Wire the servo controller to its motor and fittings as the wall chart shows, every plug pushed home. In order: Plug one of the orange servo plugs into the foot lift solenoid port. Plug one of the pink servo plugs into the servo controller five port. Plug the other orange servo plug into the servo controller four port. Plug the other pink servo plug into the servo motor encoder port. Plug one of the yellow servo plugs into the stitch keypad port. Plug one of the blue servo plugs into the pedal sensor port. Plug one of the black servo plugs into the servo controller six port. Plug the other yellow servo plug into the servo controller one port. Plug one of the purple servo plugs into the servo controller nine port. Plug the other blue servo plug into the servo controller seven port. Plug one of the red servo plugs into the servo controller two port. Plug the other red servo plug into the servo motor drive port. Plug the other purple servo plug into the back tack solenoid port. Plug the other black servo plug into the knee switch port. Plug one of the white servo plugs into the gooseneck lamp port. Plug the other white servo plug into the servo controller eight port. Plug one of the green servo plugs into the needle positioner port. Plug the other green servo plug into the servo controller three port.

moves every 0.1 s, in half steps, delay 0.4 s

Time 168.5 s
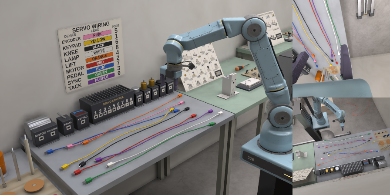C524 R527646597500600500567499426072e606574589

hold
B500500498
B501500493
B503500487
B504500480
B505500473
B506500467
B508500461
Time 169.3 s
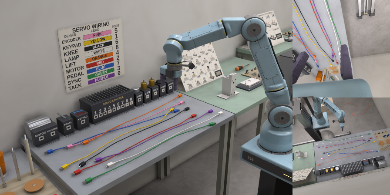C524 R527646599500600500566499425072e606574589

B510501454
B511502448
B512502444
B513502440
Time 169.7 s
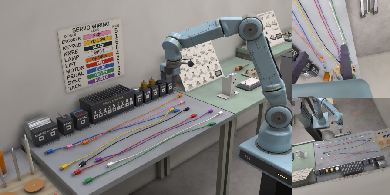C524 R526646609500600500559499420072e604574592

B515503434
B516505430
B517506427
B518507423
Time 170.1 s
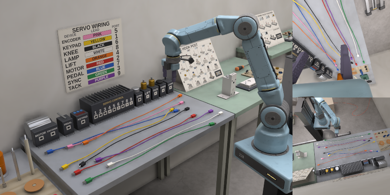C524 R528646626500600499546499411072e601574596

B518509421
B518510420
B518511419
B518513418
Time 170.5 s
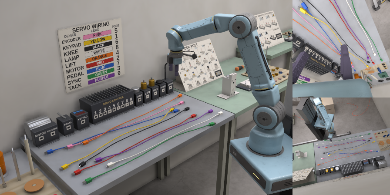C524 R533645646500600499525499403072e599574601

B517514417
B516515416
B515515418
B514516417
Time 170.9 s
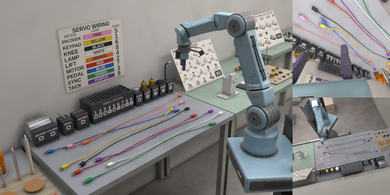C524 R546646665500600499501499400072e598574606

B512517420
B510517423
B509516425
B508515429
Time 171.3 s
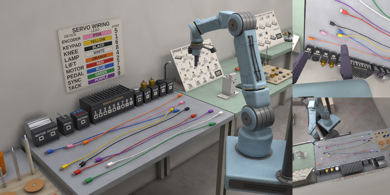C524 R564646679500600499475499403072e600574609

B506515433
B504514436
B503512440
B503511446
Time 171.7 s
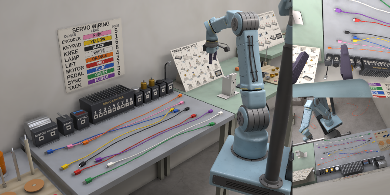C524 R586646686500600499453499412072e604574609

B502510451
B501509458
B501507464
B501506469
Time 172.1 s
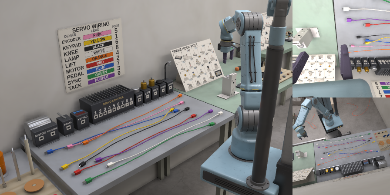C524 R605646687500600499437499422072e608574608

B500505476
B500504482
B500502489
hold
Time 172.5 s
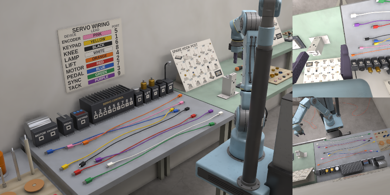C524 R618646685500600500428499430072e612574606

hold
hold
hold
hold
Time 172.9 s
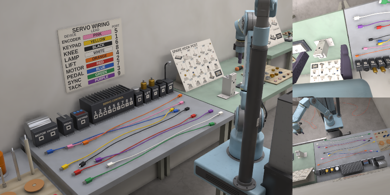C524 R623646684500600500425499434072e613574605

R478514514502506502460
R454530530504516502460
R428546544506524504460
R414554552508532506466
R406560558510540506500
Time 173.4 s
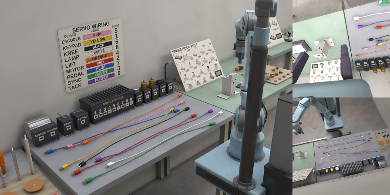C524 R623646684500600500425499434072e613574605

R404562562512546506500
R406562562514548506500
R404562562516550504500
R404562562518554502500
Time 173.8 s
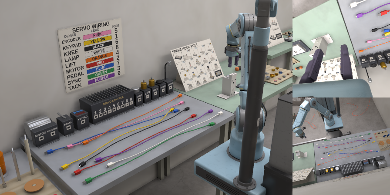C524 R609655693497600504415499448031e610578613

R406560560518554502500
R406560560516554500500
R406560562516552498500
R406560562516550498500
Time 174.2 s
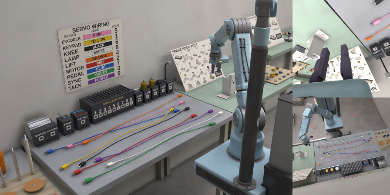C524 R589669707497599515402500481025e599585625

R408562562516550496500
R412560558514546494500
R418556554512540494500
R432552548508534496500
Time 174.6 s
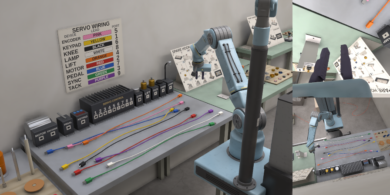C524 R568682720506596526402500522025e580597635

R448554542506526496500
R460552538506522496500
R478550530506516498500
R494546522504510498500
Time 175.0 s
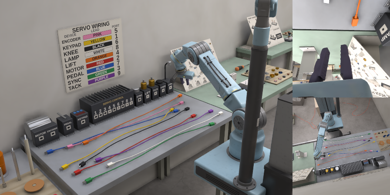C524 R549695733520593531416500554025e559619643

R504524514
R500510506
R500498500500500502500
hold
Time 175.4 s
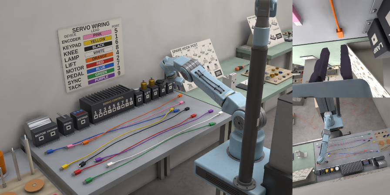C524 R540707741528591531426500567025e553643650

R502504502
R510526512500498500500
R518550522
R520554524
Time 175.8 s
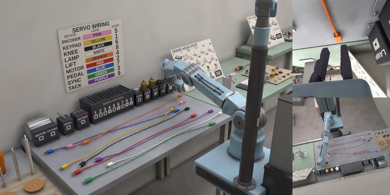C524 R540710743529591531427500569025e553648652

R512538516
R506518508
R502506502
hold
